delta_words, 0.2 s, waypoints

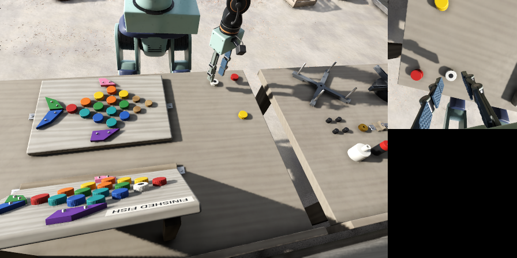R 162 578 645, 0 100 0, -75 0 -66, 48. Base. Camera 639, 11 83 55, 99 -13 0

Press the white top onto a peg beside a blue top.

R right 3 down 2 away 2 tipaway 0 B500500500
